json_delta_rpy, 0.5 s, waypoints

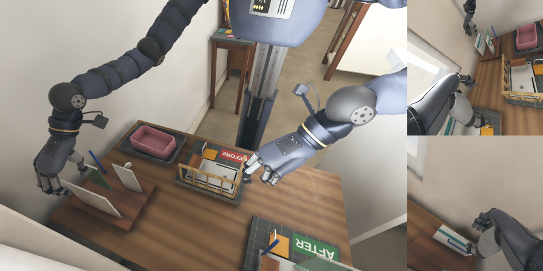R 731 -289 1040, 6 0 -100, 99 14 6, 38, tips 15 21 124, 21 74 125, 4 74 125, -13 74 122, -28 76 110. L 499 150 1089, 0 0 -100, -68 73 0, 75, tips 15 -2 124, 24 -92 125, 7 -91 126, -10 -41 66, -21 -39 59. Base. Camera 784 135 1487, -60 -33 -73, -47 88 -1

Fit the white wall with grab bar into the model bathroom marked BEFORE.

{"right": {"position": {"x": 3.1, "y": -2.9, "z": -20.9}, "rotation": {"roll": -0.1, "pitch": 3.8, "yaw": 0.1}, "grip": 0.40, "thumb": {"thumb_x": 0.0, "thumb_y": -0.6, "thumb_z": 0.0}, "middle": {"middle_x": 0.0, "middle_y": 0.1, "middle_z": 0.0}, "ring": {"ring_x": 0.0, "ring_y": 0.1, "ring_z": 0.0}, "little": {"little_x": 0.1, "little_y": -0.8, "little_z": -0.1}}, "left": {"position": {"x": -0.1, "y": 0.0, "z": 0.1}, "thumb": {"thumb_x": 0.0, "thumb_y": 0.1, "thumb_z": 0.0}, "index": {"index_x": 0.0, "index_y": 0.1, "index_z": 0.0}, "middle": {"middle_x": 0.0, "middle_y": -0.2, "middle_z": 0.0}, "ring": {"ring_x": 0.0, "ring_y": -0.1, "ring_z": 0.2}, "little": {"little_x": 0.0, "little_y": -0.5, "little_z": -0.5}}, "base": {"forward": -0.1, "left": 0.0, "turn_left": 0.0}}
